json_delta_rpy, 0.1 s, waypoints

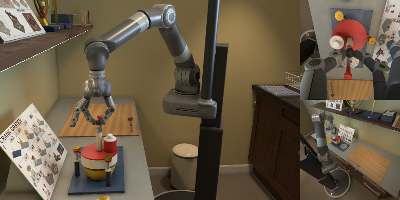R 340 550 268, 0 0 -100, 93 36 0, 14, tips 0 -20 175, 30 95 176, 0 17 177, -30 94 176. Base. Camera -135 1535 672, 24 -93 -28, -96 -26 3

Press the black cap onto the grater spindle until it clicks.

{"arm": {"position": {"x": 1.7, "y": -8.9, "z": -0.5}, "rotation": {"roll": 0.0, "pitch": 0.0, "yaw": 0.5}, "grip": 0.00, "thumb": {"thumb_x": 0.0, "thumb_y": 13.6, "thumb_z": -5.1}, "index": {"index_x": 0.0, "index_y": -0.1, "index_z": 0.0}, "middle": {"middle_x": 0.0, "middle_y": -20.2, "middle_z": -8.2}, "ring": {"ring_x": 0.0, "ring_y": 0.1, "ring_z": -0.1}}}
